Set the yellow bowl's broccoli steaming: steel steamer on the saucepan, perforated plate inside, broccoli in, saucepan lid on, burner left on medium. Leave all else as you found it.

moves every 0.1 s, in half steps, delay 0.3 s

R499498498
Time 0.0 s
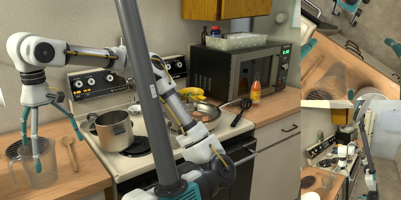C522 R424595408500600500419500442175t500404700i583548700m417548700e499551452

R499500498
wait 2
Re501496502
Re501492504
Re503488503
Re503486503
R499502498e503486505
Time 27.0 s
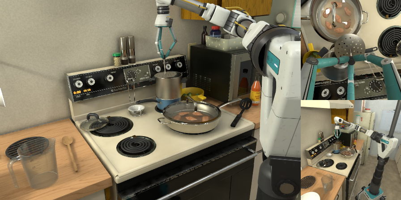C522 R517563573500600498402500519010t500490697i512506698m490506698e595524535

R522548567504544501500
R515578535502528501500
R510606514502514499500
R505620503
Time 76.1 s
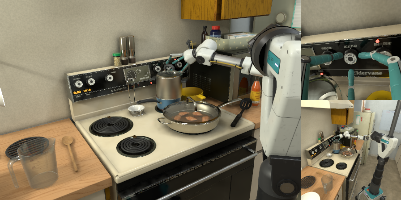C522 R531589626438544566574561529047t500470698i525515699m473517700e637573513

R553408403e551498458
R547420413
R541436427
R527458454
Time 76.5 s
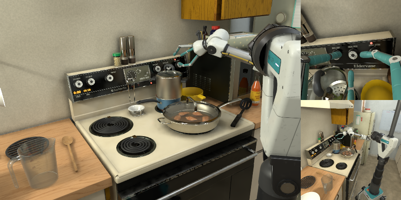C522 R541575612438543566574561529052t500468699i527516699m472517699e648574505

R514478476
hold
R499496496
hold
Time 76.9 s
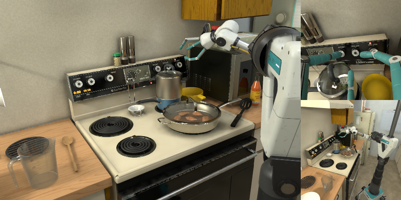C522 R547565602438543566574561529051t500468699i527516699m472516700e654574499

hold
hold
hold
R498498499
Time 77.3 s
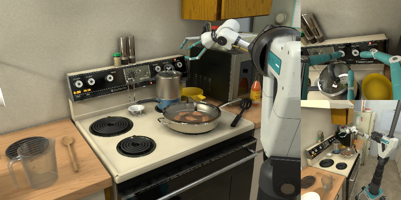C522 R548565601438543566574561529051t500468699i527516699m472516700e655573499

hold
hold
hold
hold
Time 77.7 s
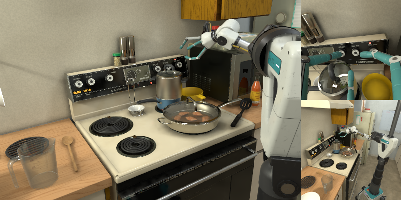C522 R548565601438543566574561529051t500468699i527516699m472516700e655573499

hold
hold
hold
hold
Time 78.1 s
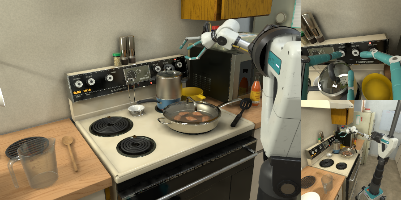C522 R548565601438543566574561529051t500468699i527516699m472516700e655573499

done
